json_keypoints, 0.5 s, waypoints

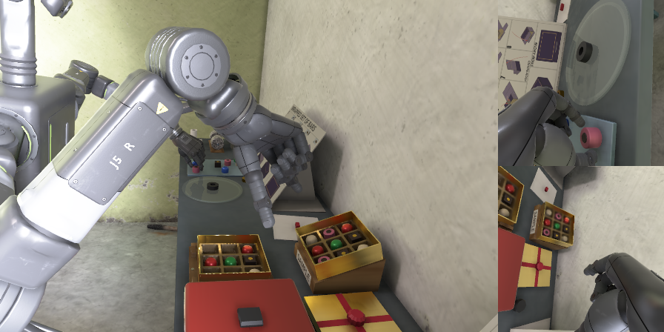R 498 -421 328, 44 -29 -85, 56 83 0, 72, tips 15 -12 123, 16 105 124, 6 44 75, -10 40 66, -21 39 60. L 418 464 32, 35 31 -88, -70 71 -3, 21, tips 15 -21 125, 15 -72 126, 6 -44 74, -10 -40 66, -21 -39 59. Base. Camera 362 -855 542, 18 92 -35, 98 -16 8
{"right": {"points": [445.7, -385.8, 430.5, 472.6, -458.8, 328.2, 523.8, -382.4, 328.5], "thumb": [15.1, -12.3, 123.0], "index": [15.6, 105.5, 123.8], "middle": [5.9, 43.9, 74.8], "ring": [-10.0, 39.9, 66.3], "little": [-21.0, 39.3, 60.1]}, "left": {"points": [375.8, 426.3, 138.3, 403.4, 478.3, 31.7, 432.3, 449.1, 32.9], "thumb": [14.7, -21.5, 124.5], "index": [15.3, -71.5, 125.8], "middle": [6.5, -43.6, 74.2], "ring": [-10.0, -40.1, 66.0], "little": [-21.0, -38.6, 59.1]}, "base": [0.0, 0.0, 0.000]}

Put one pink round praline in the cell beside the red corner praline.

{"right": {"points": [445.9, -385.8, 430.5, 472.7, -458.7, 328.2, 523.8, -382.3, 328.5], "thumb": [14.9, -12.0, 123.1], "index": [15.8, 105.6, 124.2], "middle": [5.8, 43.2, 75.0], "ring": [-10.0, 39.9, 66.1], "little": [-21.6, 39.4, 60.6]}, "left": {"points": [375.9, 426.4, 138.3, 407.5, 474.4, 31.9, 428.5, 453.2, 32.8], "thumb": [14.8, -29.3, 124.5], "index": [15.4, -61.3, 125.9], "middle": [6.2, -43.9, 74.6], "ring": [-10.0, -40.3, 65.3], "little": [-21.3, -38.7, 58.3]}, "base": [0.0, -0.1, 0.000]}
